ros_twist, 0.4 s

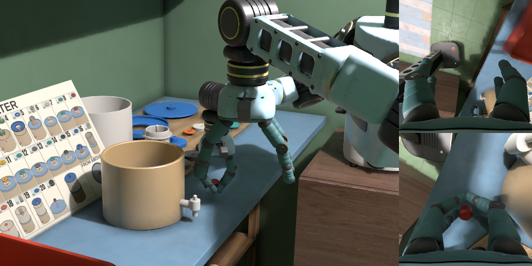R 396 -230 49, 0 0 -100, 97 25 0, 0, tips 18 -4 130, 19 7 131, -19 19 131, -19 -19 131. L 329 284 297, 0 0 -100, 100 -5 0, 112, tips 18 66 131, 19 -66 131, -19 -66 131, -19 66 131. Base. Camera 333 1163 640, 7 -95 -31, -100 -8 1

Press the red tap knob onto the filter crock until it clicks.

right_twist: {linear: {x: -0.063, y: 0.156, z: 0.051}, angular: {x: 0.00, y: -0.02, z: 0.69}}
right_gripper: {position: 0.000}
right_thumb: {thumb_x: 0.000, thumb_y: -0.005, thumb_z: 0.002}
right_index: {index_x: 0.000, index_y: 0.011, index_z: 0.006}
right_middle: {middle_x: 0.000, middle_y: 0.012, middle_z: 0.004}
right_ring: {ring_x: 0.000, ring_y: -0.012, ring_z: 0.005}
left_twist: {linear: {x: -0.001, y: 0.001, z: 0.000}, angular: {x: 0.00, y: 0.00, z: 0.00}}
left_gripper: {position: 0.112}
left_thumb: {thumb_x: 0.000, thumb_y: 0.000, thumb_z: 0.000}
left_index: {index_x: 0.000, index_y: 0.000, index_z: 0.000}
left_middle: {middle_x: 0.000, middle_y: 0.000, middle_z: 0.000}
left_ring: {ring_x: 0.000, ring_y: 0.000, ring_z: 0.000}
cmd_vel: {linear: {x: 0.000, y: 0.000}, angular: {z: 0.000}}
